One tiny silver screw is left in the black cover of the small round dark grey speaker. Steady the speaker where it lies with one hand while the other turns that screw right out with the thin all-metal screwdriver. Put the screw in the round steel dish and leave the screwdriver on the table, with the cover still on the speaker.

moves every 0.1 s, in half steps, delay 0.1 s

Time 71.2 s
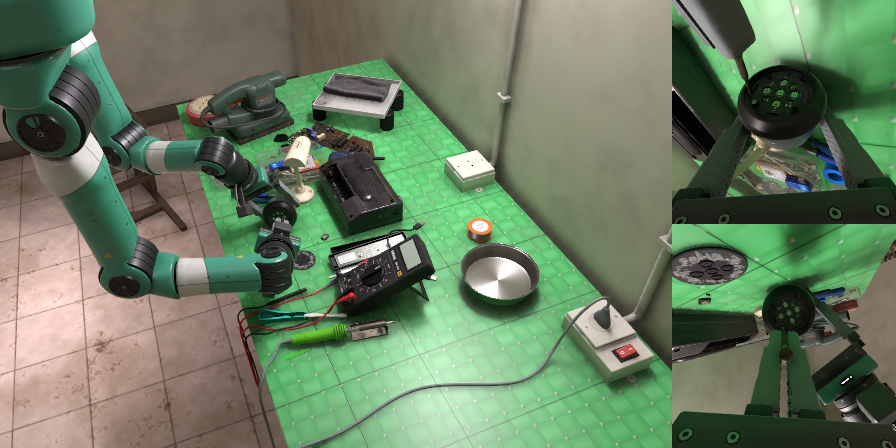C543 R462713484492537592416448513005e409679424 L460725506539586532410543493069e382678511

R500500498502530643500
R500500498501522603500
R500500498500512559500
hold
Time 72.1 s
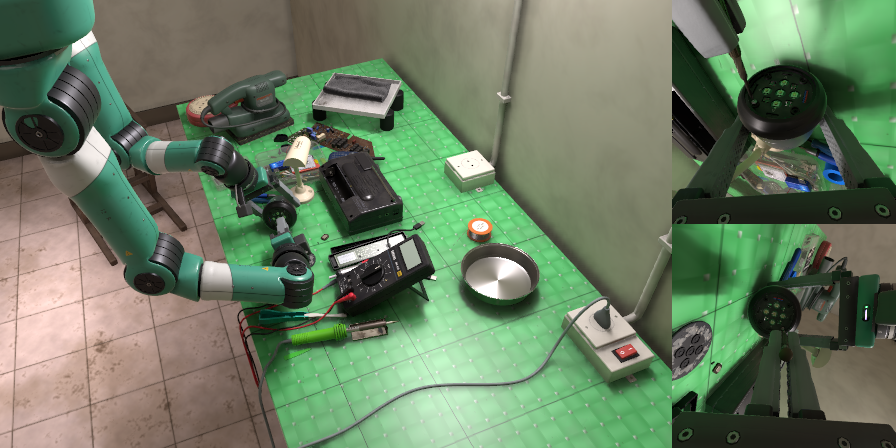C543 R462713484482527595468408521005e417678424 L460725506540586531410544493069e382678511

R499504506
R499502508499500496500
R499502506499496478500
R499500504497490452500
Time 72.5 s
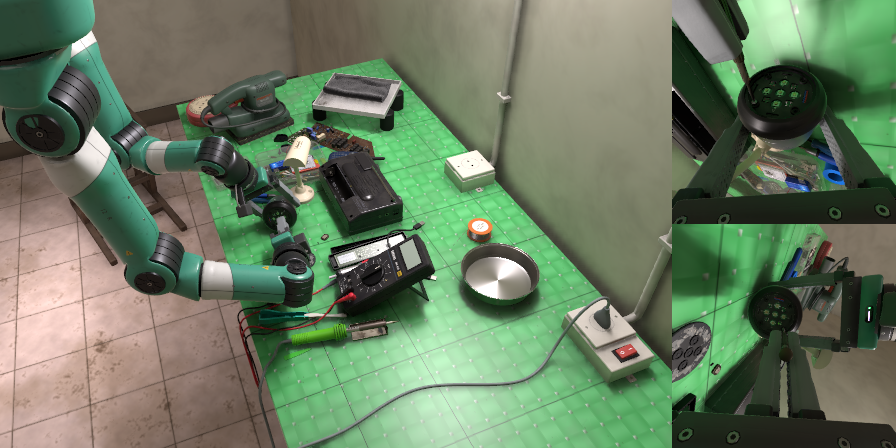C543 R462714485483528594465409521005e417678424 L460725506539586532410543493069e382678511

R499500504498482417500
R499500504496476389500
R499500504497472369500
R497500505496470361500
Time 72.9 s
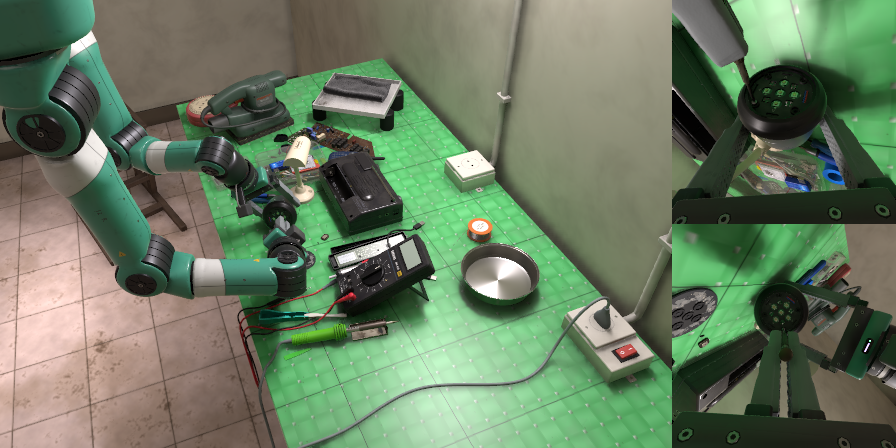C543 R462714485489537592422440516005e411679424 L460725507539586532410544493069e382678511

R497500505496470357500
R497500505496470357500
R496500503496468357500
R496500503496468357500
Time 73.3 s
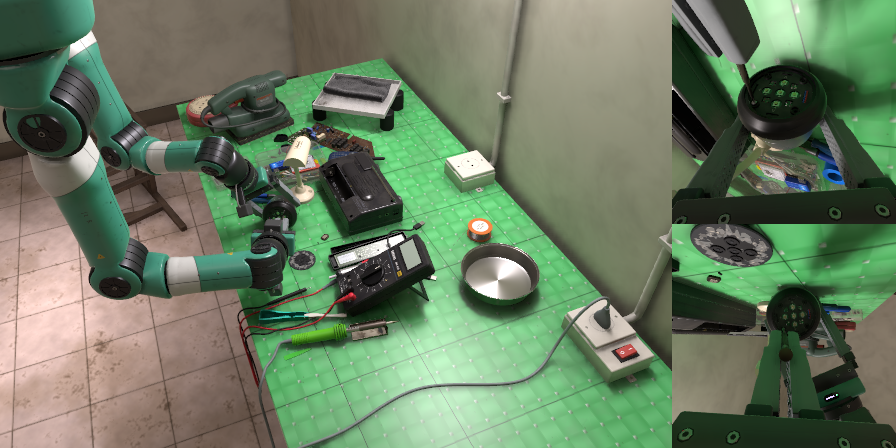C543 R462714485506541591401514501005e399680423 L460725507539586532410544493069e382678511

R496502503496468357500
R496502503496468357500
R496502503494468357500
R496502503494468357500
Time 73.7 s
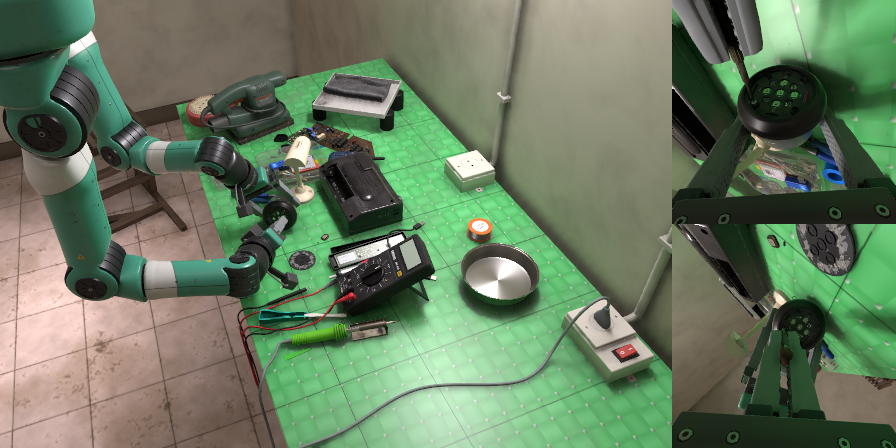C543 R462714485520532592441580485005e391679423 L460725507540586532410544493069e382678511

R496502503494470357500
R496504503496468357500
R498504502496468357500
R498504502494468355500
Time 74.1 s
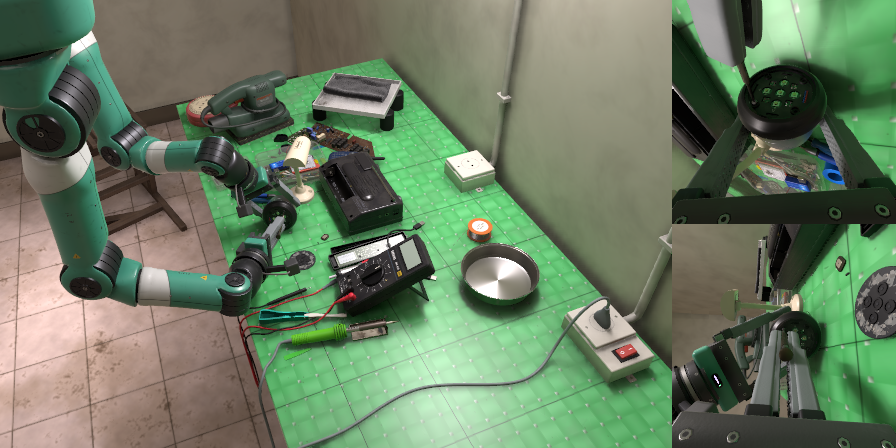C543 R462714485524516596518596479005e392679423 L460725507539586532410544493069e382678511

R498504502494470355500
R498504502494470355500
R500504502494470357500
R500504502494470357500
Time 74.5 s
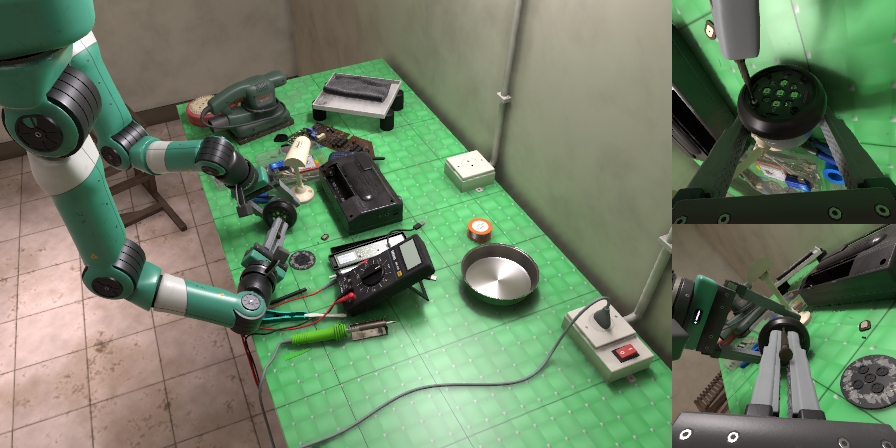C543 R462714485515502599584552486005e403680424 L460725507539586532410543493069e382678511

R500502502494470357500
R500502502494468357500
R500500502494468357500
R500500502495470363500
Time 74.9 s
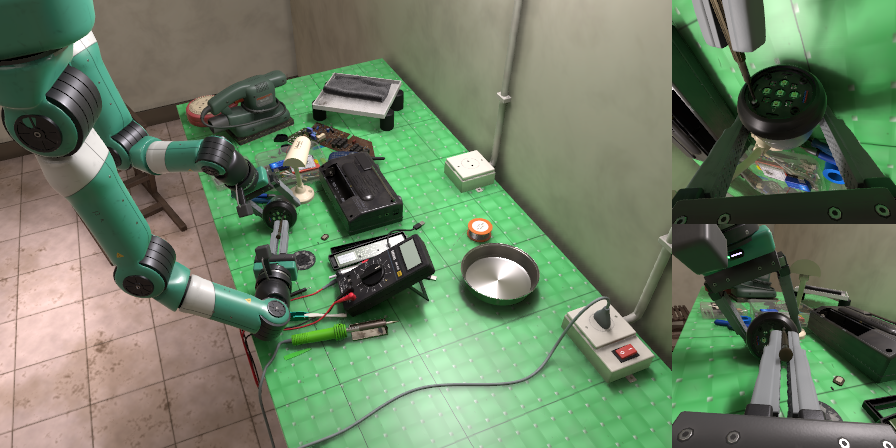C543 R462714485500500600599486500005e413679423 L460725507539586532410543493069e382678511

R500502502498478399500
hold
hold
hold
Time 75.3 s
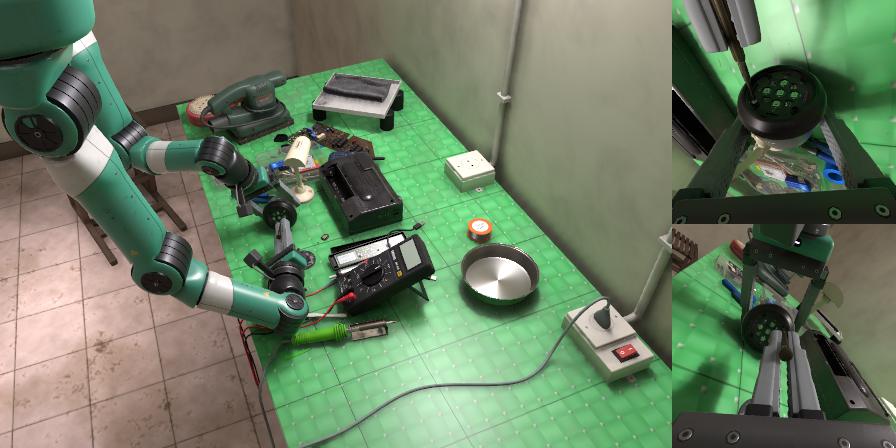C543 R462714485489504599578438511005e421677423 L460725507539586532410543493069e382678511

hold
hold
R500500498
R499498494
R499498492
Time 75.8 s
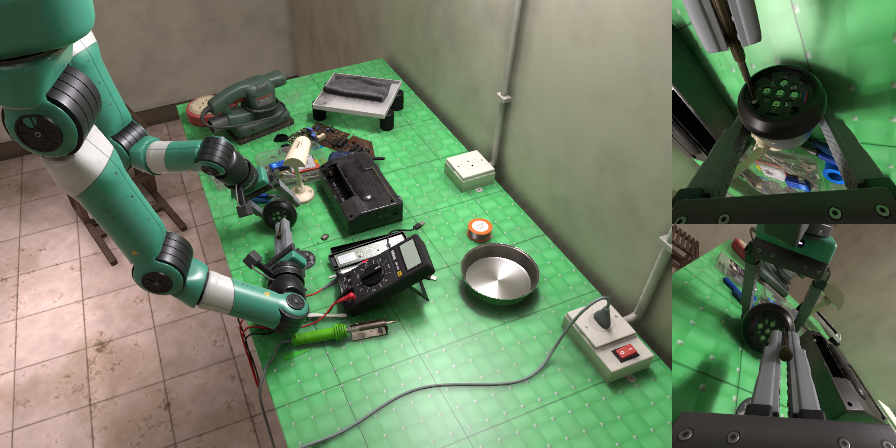C543 R462714485489504599577437511005e421677423 L460725507539586532410544493069e382678511

R499498490499502508500
R499500492501510546500
R497500494503520591500
R497500496504528625500
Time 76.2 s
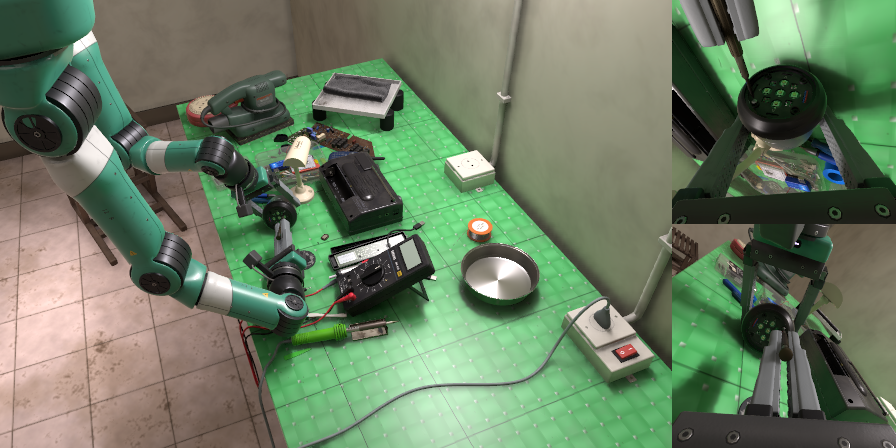C543 R462714484491503600585448509005e418678423 L460725507539586532410543493069e382678511

R497500496506530641500
R498500498506532645500
R498500498507532647500
R496498499505532649500
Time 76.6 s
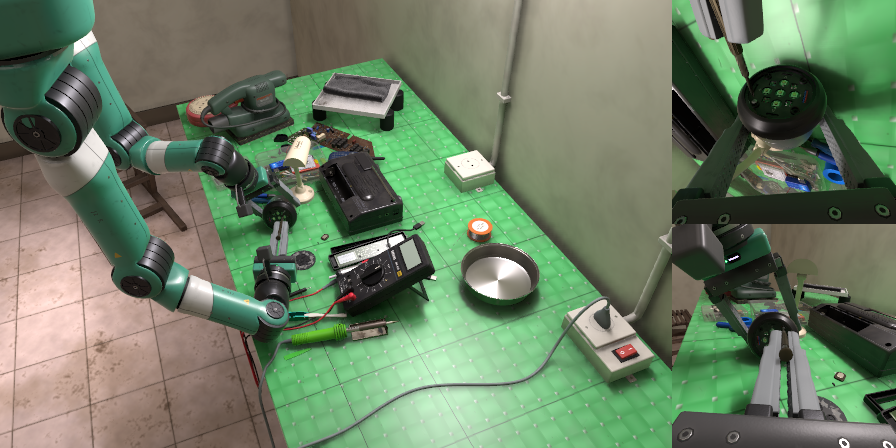C543 R462714484505500600599511495005e411679423 L460725507539586532410544493069e382678511

R496498499505532649500
R498498498505534649500
R500496498505534649500
R500496498505534649500
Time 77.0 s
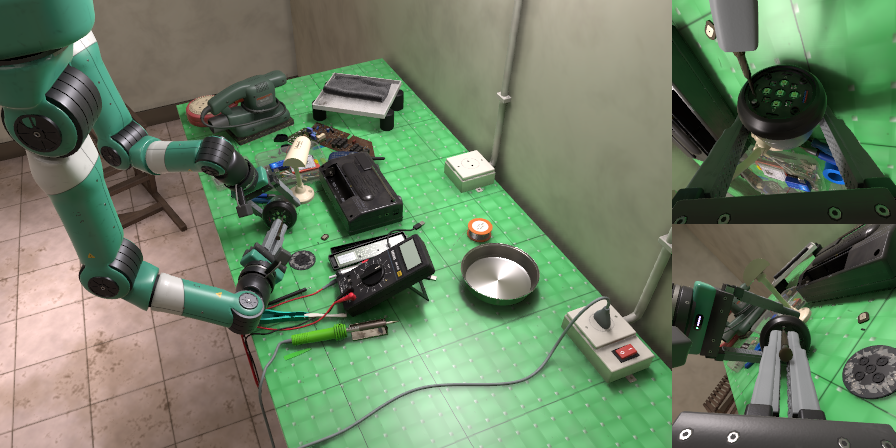C543 R461714484521511597548585480005e394679424 L460725507540586532410544493069e382678511

R500496498507534648500
R500498498507534648500
R502498498505534649500
R502498498505532649500
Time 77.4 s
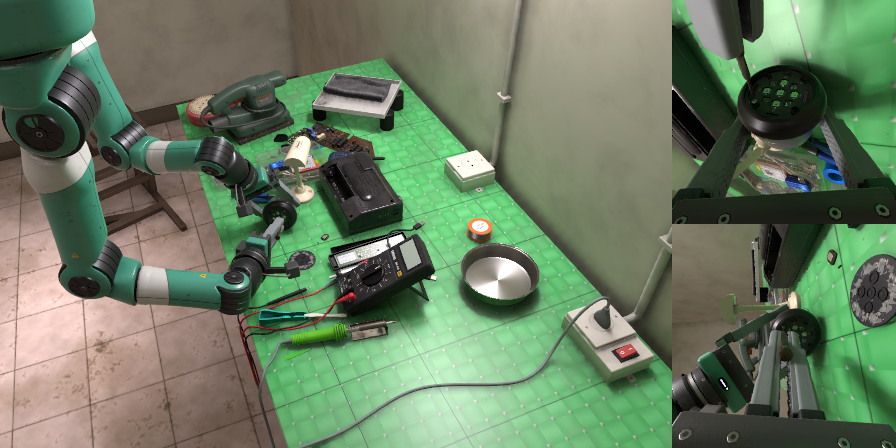C543 R461714484523527593467592481005e390679423 L460725507540586532410544493069e382678511

R502498498505532649500
R502498498503532649500
R502500498503532651500
R502500498503532651500
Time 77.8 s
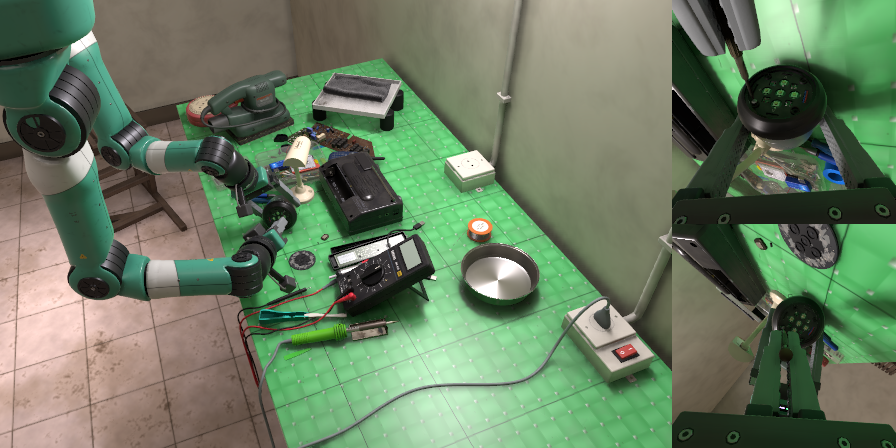C543 R462713484511539591408538495005e397679423 L460725507539586532410544493069e382678511

R502502498503532651500
R502502498503532649500
R502502498503532649500
R502500498503532649500
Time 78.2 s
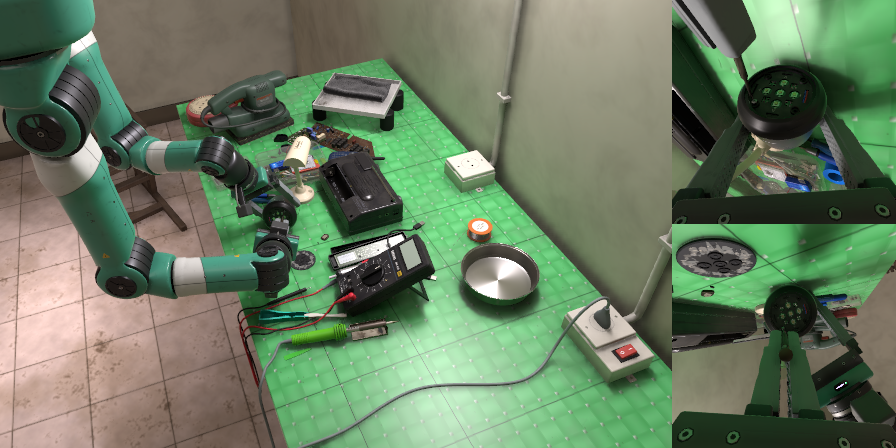C543 R462713484494539592411457512005e409679424 L460725507539586532410543493069e382678511

R500500498504530641500
R500500498503522603500
R500500498500512559500
hold
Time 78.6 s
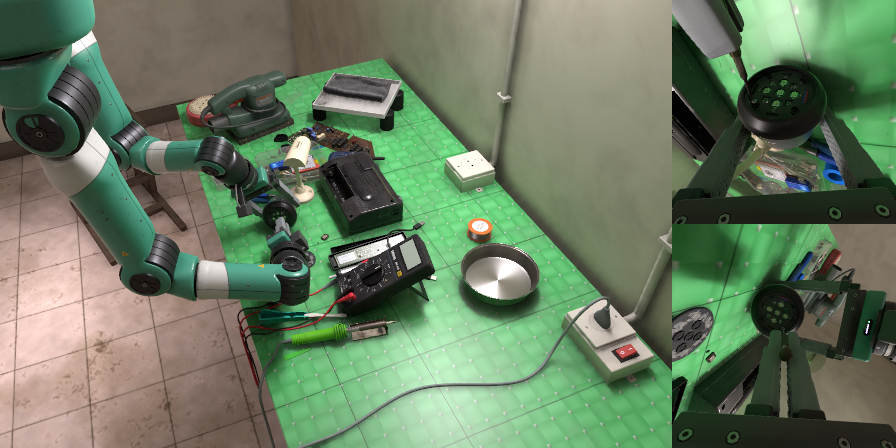C543 R462714484483528594463410521005e416678424 L460725506539586532410543493069e382678511

hold
hold
hold
R499500496501498490500
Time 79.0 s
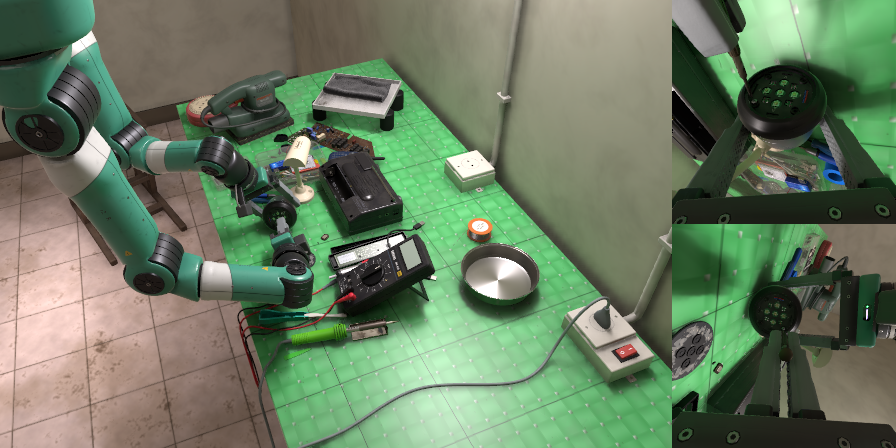C543 R462713484483528595468407521005e417678424 L460725506540586532410544493069e382678511

R499500492501494476500
R498498486499490452500
R497496482498486432500
R497494478498482413500
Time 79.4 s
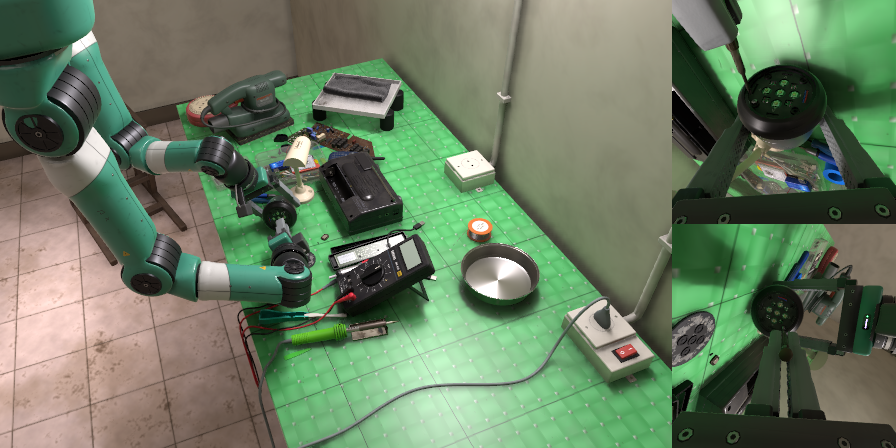C543 R462713483485531594448417520005e414679423 L460725506540586532410544493069e382678511

R494496473498482403500
R482504460502492403500
R466512446509506406500
R449516441513524407500
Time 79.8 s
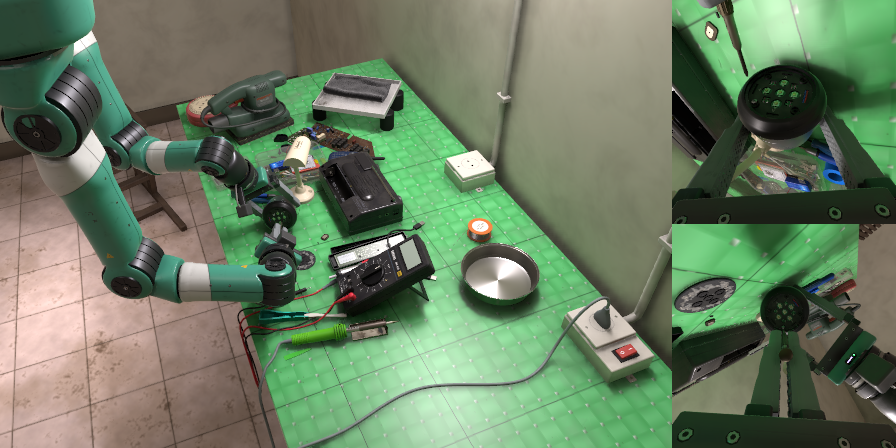C543 R460713477498536593412454515005e403680423 L460725506539586532410543493069e382678511

R441518444516536411500
R448534459510536426500
R462550475506532445500
R480560489501520467500
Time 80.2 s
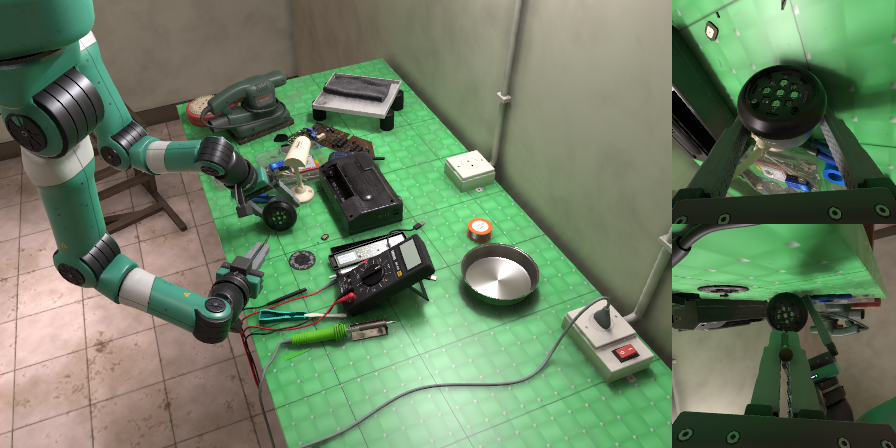C543 R452718469528523593405493531005e385677431 L460725506540586532410544493069e382678511

R491558495
R496548499
R498538498
R498526498
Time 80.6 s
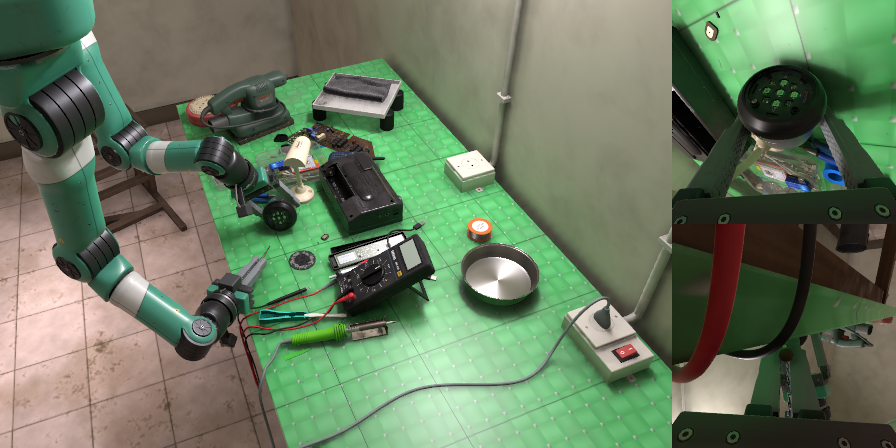C543 R451727469534521592406500535005e387677432 L460725506539586532410543493069e382678511

R498516498498500500512
R500508498
hold
R500502498
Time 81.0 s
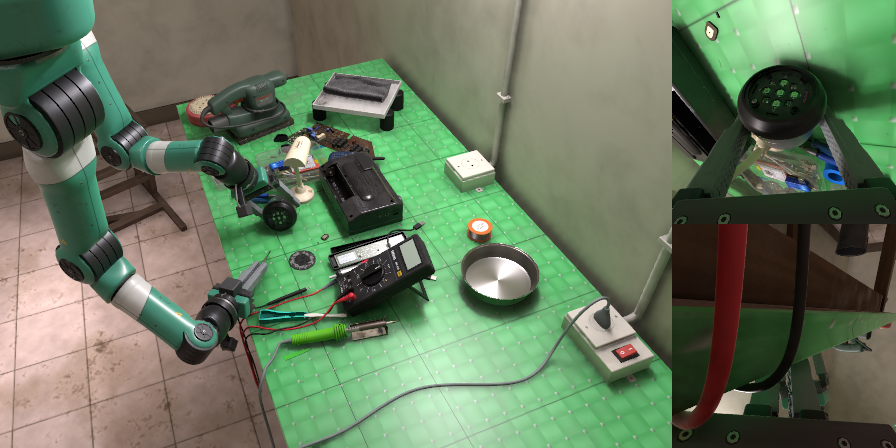C543 R451729469534521592406500535017e387678431 L460725506539586532410544493069e382678511

hold
hold
hold
hold
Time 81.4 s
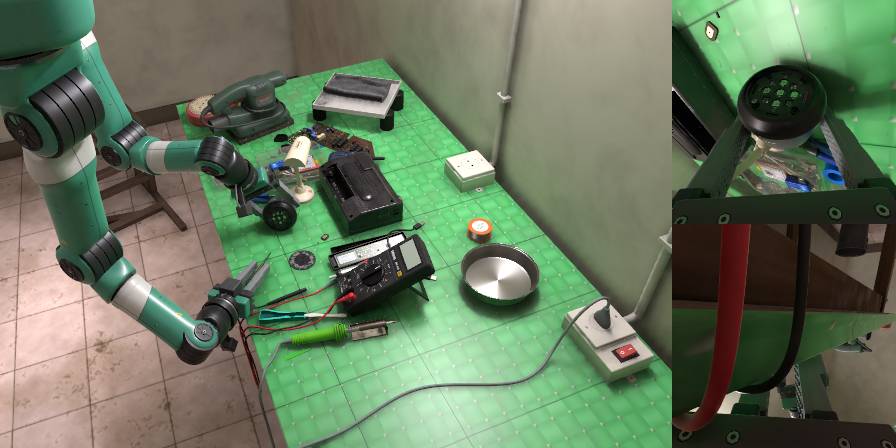C543 R451729469534522592406500535017e388678431 L460725506539586532410544493069e382678511

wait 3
R498502498
hold
hold
R500500498
hold
hold
R500486498
R500468498
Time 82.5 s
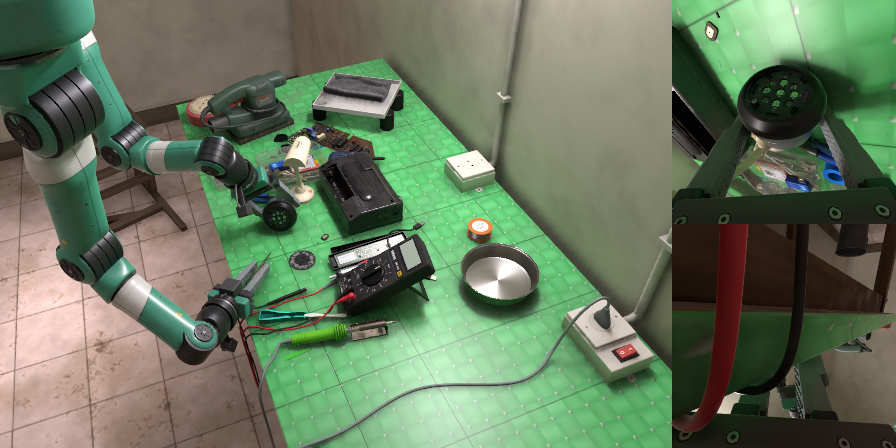C543 R451729469534522592406500535017e388678431 L460725506539586532410544493069e382678511

R498436498
R500414500501496504500
R507428509498484527500
R517462522493468551492
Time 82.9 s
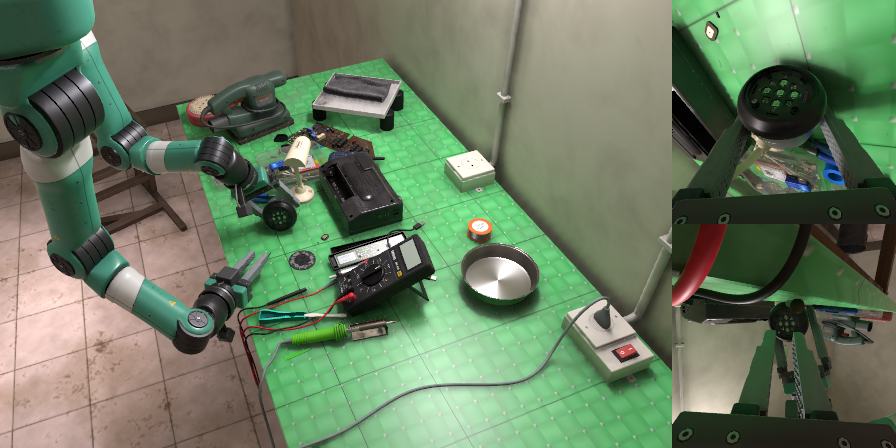C543 R451719469533523592406499534017e383677433 L460725506540586532410544493069e382678511

R528494538484458575500
R538508553474456585500
R542504571460460589500
R544496585453468581500
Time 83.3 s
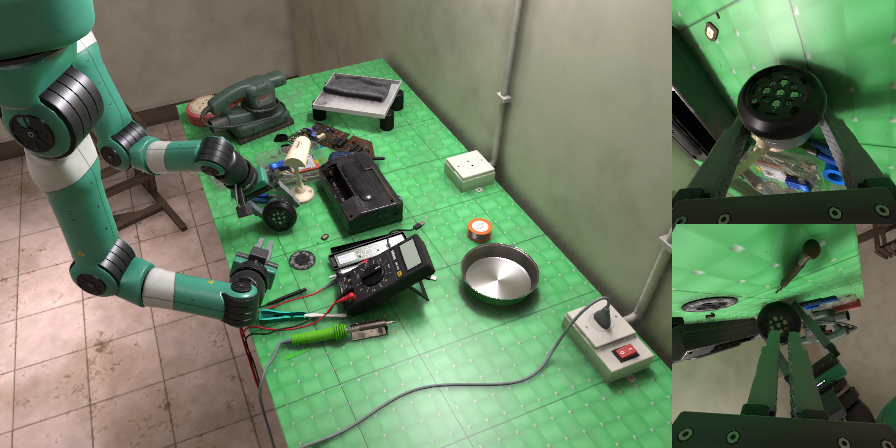C543 R456717476495540591410458513008e401680424 L460725506540586531410544493069e382678511

R535492588456478561500
R524494581469488539500
R511500563483494521500
R504504544
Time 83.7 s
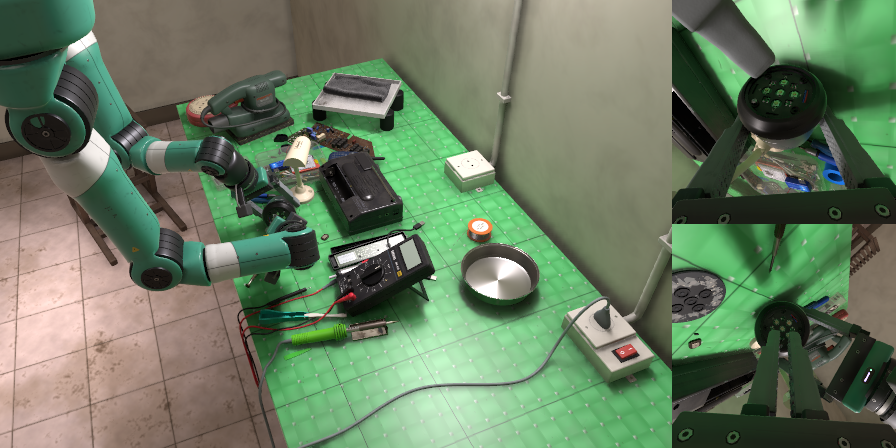C543 R461716490473553580423438515008e420677427 L460725506539586531410543493069e382678511

R502506528
R500504516
R499502508
hold
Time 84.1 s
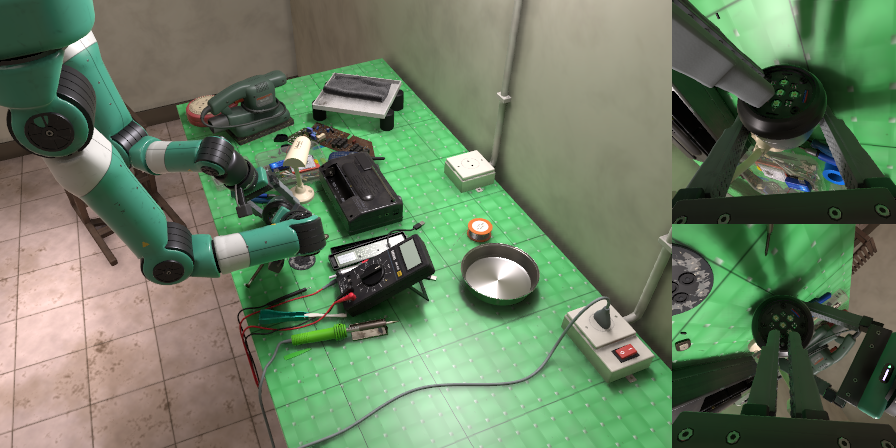C543 R461717494472553580424437516008e422677428 L460725506539586531410543493069e382678511

hold
hold
R501502504
R501502506
R501502508
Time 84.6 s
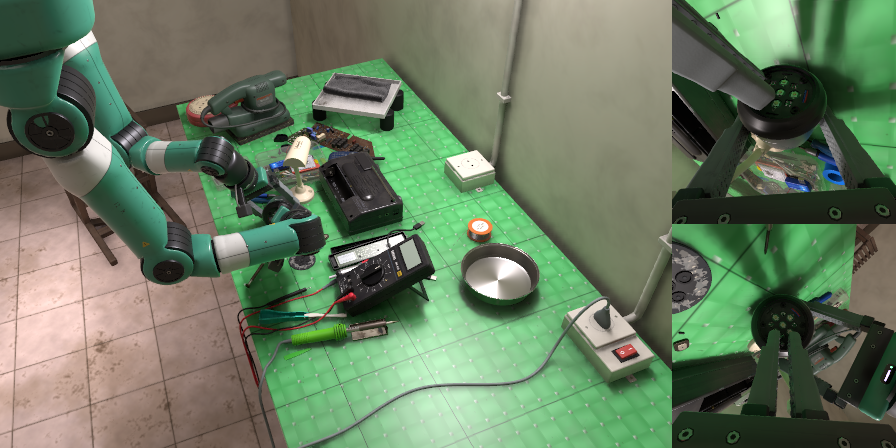C543 R461717494472553580424437516008e422677429 L460725506539586531410543493069e382678511

R501502508
R501502508
R501502506
R501500504
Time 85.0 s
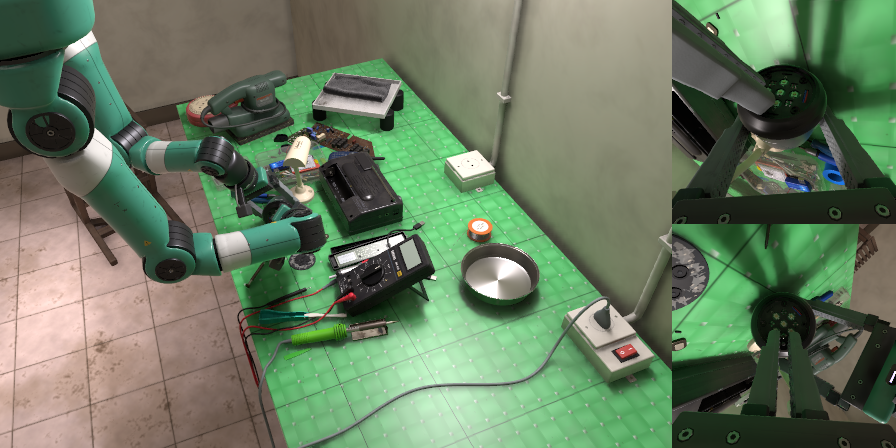C543 R461718495472553580424437515008e422677429 L460725506539586531410543493069e382678511

hold
hold
R500500502500500500497
hold
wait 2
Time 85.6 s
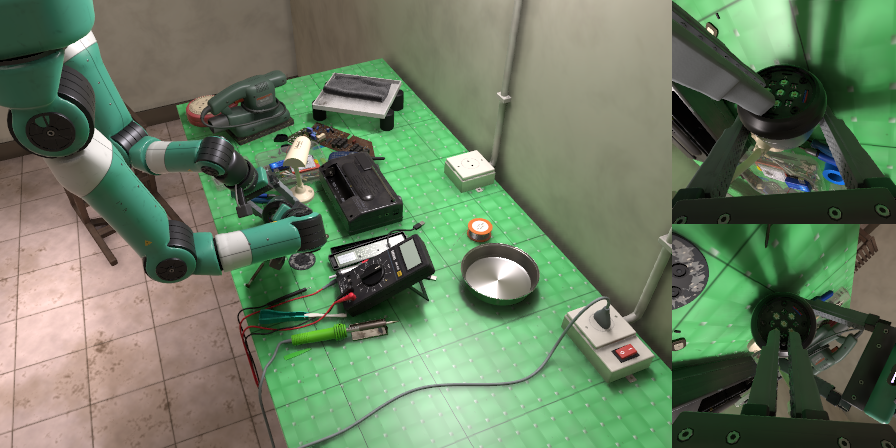C543 R461718496472553580424437515005e422677429 L460725506539586531410543493069e382678511

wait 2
R500500500
R499498496
R499498492
R500498488
R500498488
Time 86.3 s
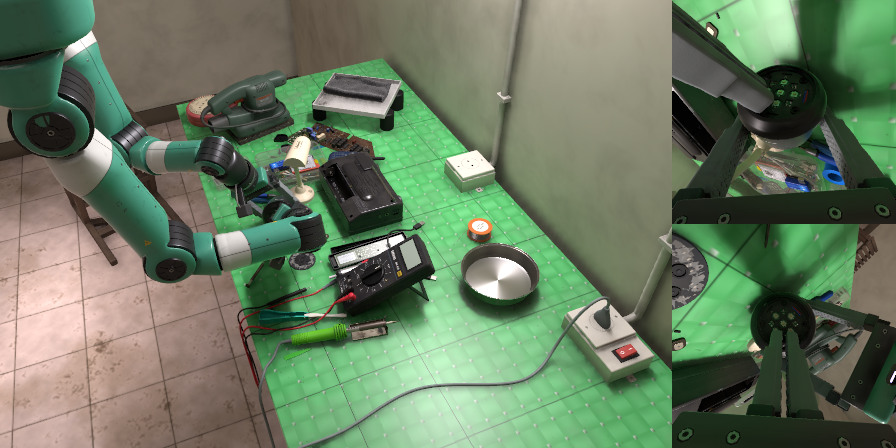C543 R461717495472553580424437515003e422677429 L460725506539586531410543493069e382678511

hold
hold
hold
hold
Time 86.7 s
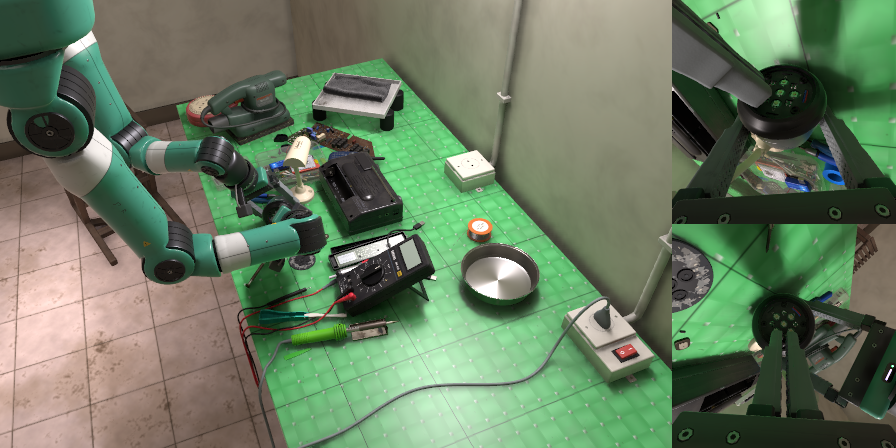C543 R461717494472553580424437516003e422677428 L460725506539586531410543493069e382678511

R498498486500500498500 L498504498
R502492469501500494500 L500502500500500500500
R520482455505498475500
R541472448507498452500 L500502500500500500511
R564462454508494428500
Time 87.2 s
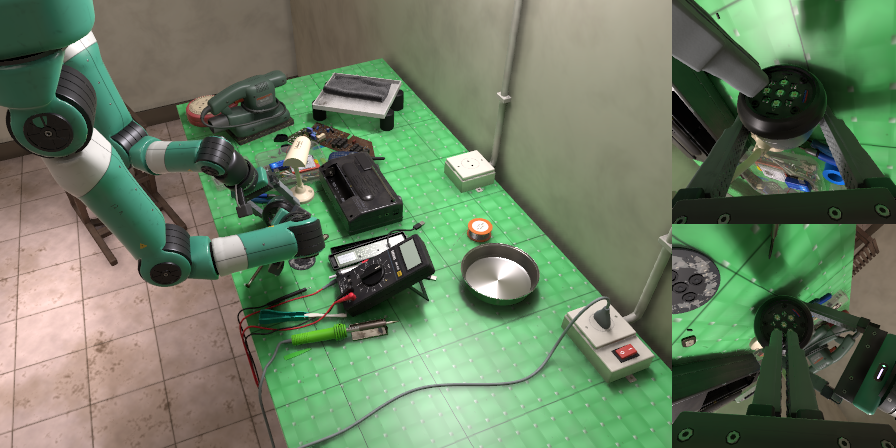C543 R463715489475554580420442514003e420678427 L460725506540586531410544493069e382678511

R578456463508494412500
R582448468504492402500
R582442468502492399500
R583442462496492400500
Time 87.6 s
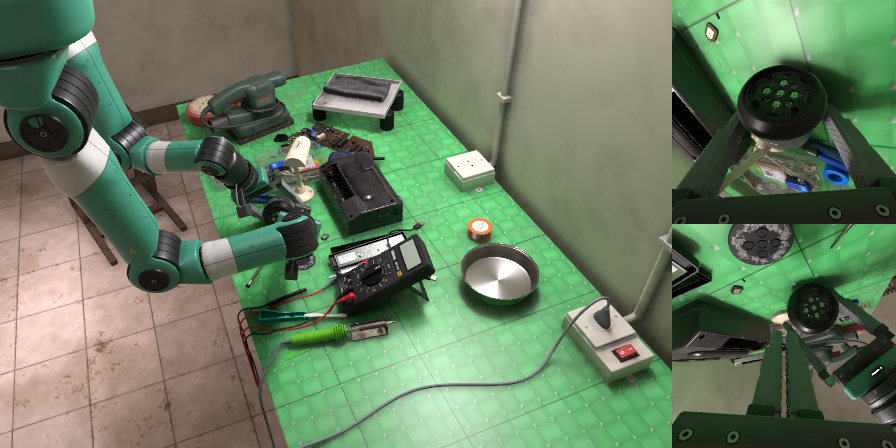C543 R475708483500557582401486509003e416678425 L460725506539586531410543493080e382678511

R587448455490492398500 L498500498
R589458447482492400500 L495492497
R591466441476492400500 L489480492
R589468433468492404500 L482458484
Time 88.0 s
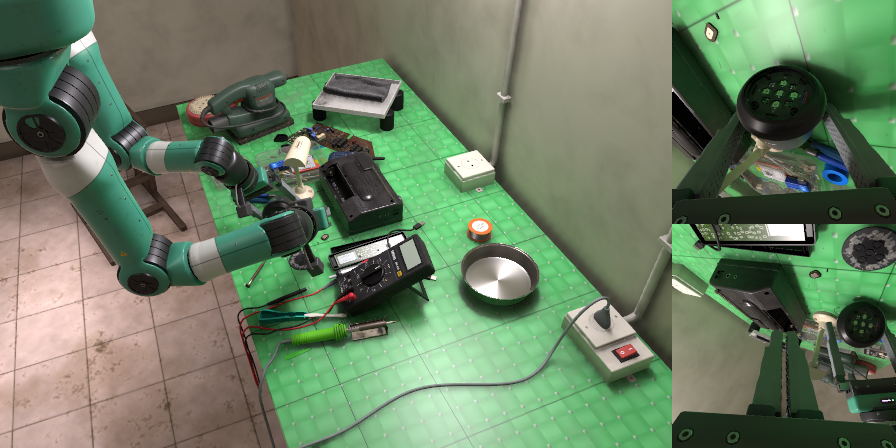C543 R487701477524555580406535505003e414679424 L460725506539586531410543493080e382678511

R586468425462494406500 L473440480499502496500
R581466420454496408500 L465430481493510483500
R577466414449496410500 L458428488489518467500
R572464413443498413500 L455426494486524458500
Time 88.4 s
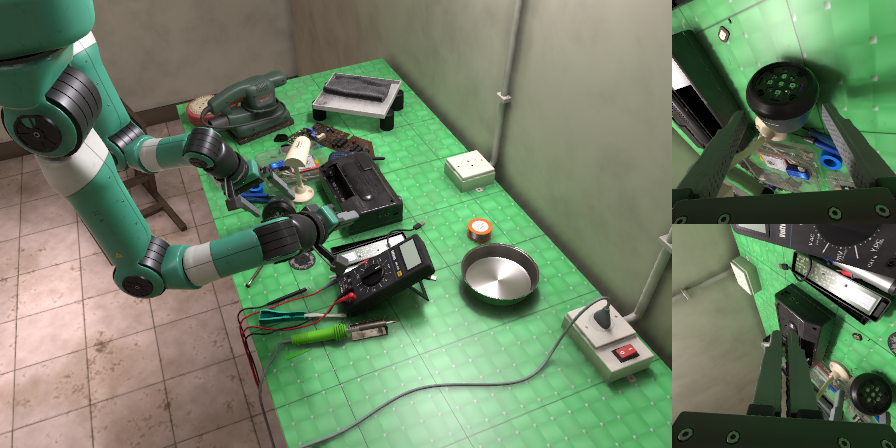C543 R503695463552549570442580487003e412679423 L456715503544585529412548495080e376679514

R568460409440498418500 L460424500485526454500
R562458408438500422500 L470434500486522462500
R552458412437502430500 L478450501490516473500
R538466430450504445500 L488470500494508485500
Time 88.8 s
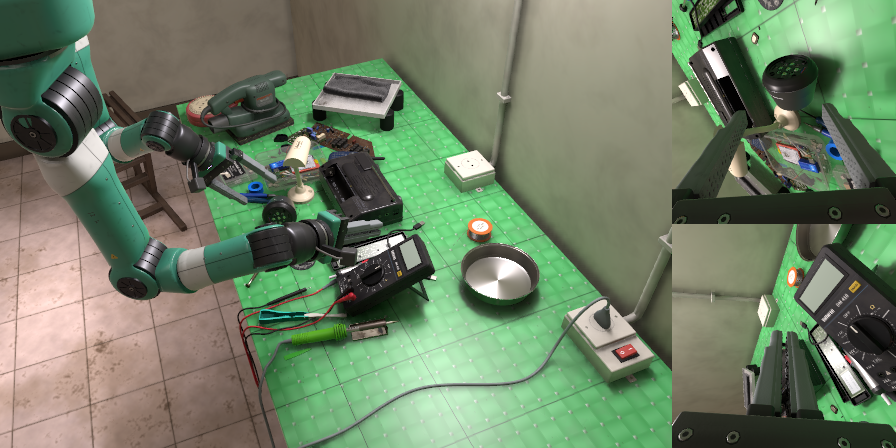C543 R514688449572541556482589458003e411679422 L449704503566574515425566501080e360679523

R527476450462504461500
R516486469 L498494500
R508494485488502490500
hold
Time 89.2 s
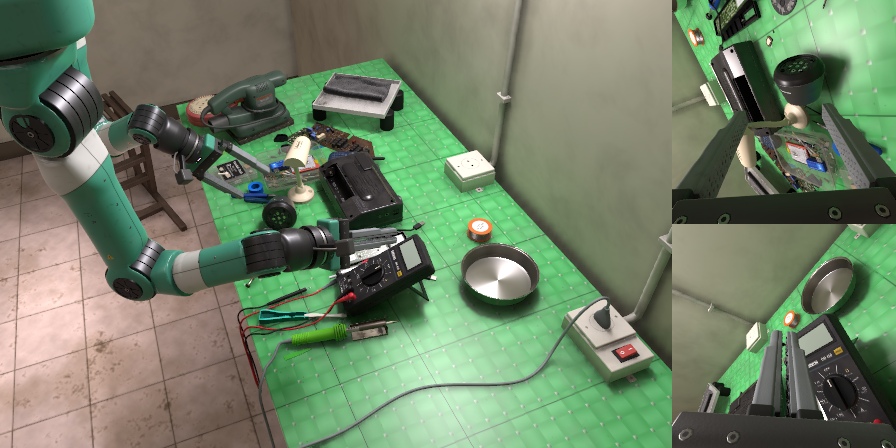C543 R518685441581535547499581441003e410679422 L448701503569571512428570502080e358678525

hold
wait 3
R500500502
hold
hold
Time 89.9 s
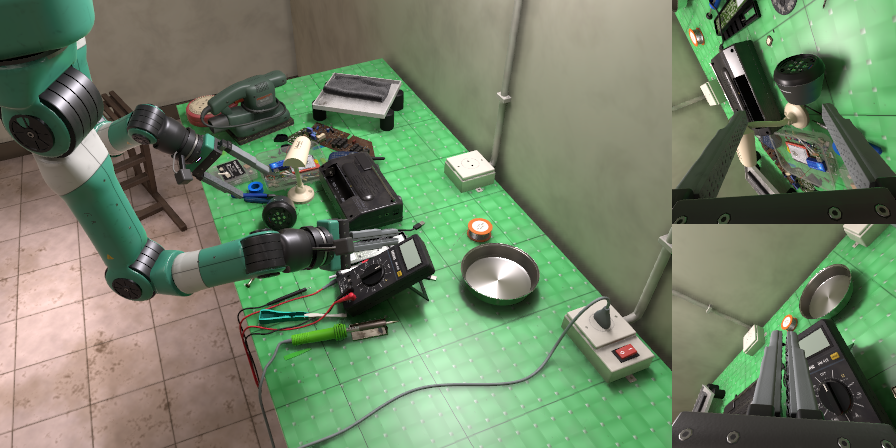C543 R518684441582535546500580439003e410679422 L448701503569571512428570501080e358678525

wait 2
B500499505
B499498515
B499496526
B499495536
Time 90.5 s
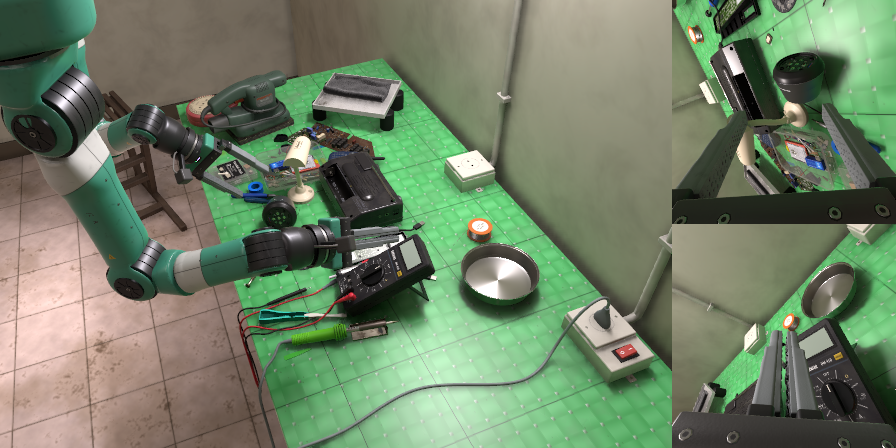C543 R519684443581535548501580440003e411679422 L447701503569571513428570500080e357678524

B498494546
B498493554
R498500500 B498492562
B498491568
